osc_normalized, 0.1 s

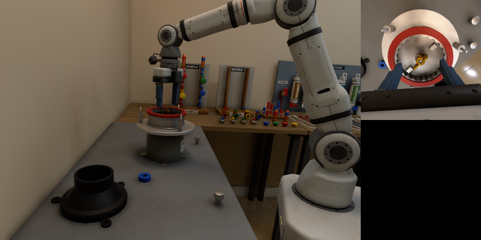R 588 -15 1024, 0 0 -100, -30 -95 0, 72. Camera 268 748 1175, 32 -91 -25, -94 -34 6

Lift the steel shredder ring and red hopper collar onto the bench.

[-0.002, 0.001, -0.042, 0.000, 0.000, -0.070, -0.31]
